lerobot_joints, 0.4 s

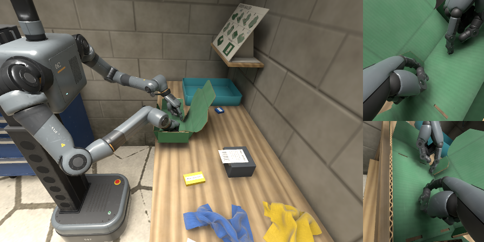R joints 24 22 -42 99 36 -60 -5, 545 9 8, 3 4 -100, 58 81 6, 0, tips 35 78 94, 30 111 120, 6 40 65, -13 38 59. L joints 14 41 -30 108 34 -60 15, 563 184 20, -1 -1 -100, -90 43 0, 0, tips 36 -77 94, 29 -109 121, 6 -40 65, -13 -38 59. Torso joints 682. Base. Camera 532 -743 662, 7 80 -59, 100 -6 5
{"right_j1.pos": 23.8, "right_j2.pos": 22.5, "right_j3.pos": -41.9, "right_j4.pos": 99.2, "right_j5.pos": 36.3, "right_j6.pos": -60.0, "right_j7.pos": -5.0, "right_grip.pos": 0, "right_thumb_x.pos": 35.3, "right_thumb_y.pos": 77.6, "right_thumb_z.pos": 94.1, "right_index_x.pos": 29.6, "right_index_y.pos": 110.7, "right_index_z.pos": 120.2, "right_middle_x.pos": 5.6, "right_middle_y.pos": 40.4, "right_middle_z.pos": 64.5, "right_ring_x.pos": -13.0, "right_ring_y.pos": 37.8, "right_ring_z.pos": 59.1, "left_j1.pos": 13.6, "left_j2.pos": 40.8, "left_j3.pos": -30.2, "left_j4.pos": 108.2, "left_j5.pos": 33.9, "left_j6.pos": -60.3, "left_j7.pos": 15.3, "left_grip.pos": 0, "left_thumb_x.pos": 35.6, "left_thumb_y.pos": -77.3, "left_thumb_z.pos": 94.0, "left_index_x.pos": 29.4, "left_index_y.pos": -109.2, "left_index_z.pos": 120.7, "left_middle_x.pos": 5.6, "left_middle_y.pos": -40.2, "left_middle_z.pos": 64.7, "left_ring_x.pos": -13.0, "left_ring_y.pos": -37.6, "left_ring_z.pos": 59.2, "t1.pos": 682.0, "forward.pos": 0.0, "left.pos": 0.0, "turn_left.pos": 0.0}

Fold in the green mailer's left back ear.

{"right_j1.pos": 25.2, "right_j2.pos": 21.8, "right_j3.pos": -42.9, "right_j4.pos": 97.0, "right_j5.pos": 36.0, "right_j6.pos": -61.9, "right_j7.pos": -4.4, "right_grip.pos": 0, "right_thumb_x.pos": 35.3, "right_thumb_y.pos": 77.5, "right_thumb_z.pos": 94.1, "right_index_x.pos": 28.6, "right_index_y.pos": 104.9, "right_index_z.pos": 122.3, "right_middle_x.pos": 5.6, "right_middle_y.pos": 40.4, "right_middle_z.pos": 64.9, "right_ring_x.pos": -12.8, "right_ring_y.pos": 37.9, "right_ring_z.pos": 59.0, "left_j1.pos": 9.5, "left_j2.pos": 51.5, "left_j3.pos": -22.2, "left_j4.pos": 111.9, "left_j5.pos": 53.6, "left_j6.pos": -58.4, "left_j7.pos": -1.9, "left_grip.pos": 0, "left_thumb_x.pos": 35.6, "left_thumb_y.pos": -77.2, "left_thumb_z.pos": 94.0, "left_index_x.pos": 29.4, "left_index_y.pos": -110.7, "left_index_z.pos": 119.8, "left_middle_x.pos": 5.6, "left_middle_y.pos": -40.2, "left_middle_z.pos": 64.8, "left_ring_x.pos": -12.8, "left_ring_y.pos": -37.6, "left_ring_z.pos": 59.1, "t1.pos": 680.1, "forward.pos": 0.0, "left.pos": 0.0, "turn_left.pos": 0.0}
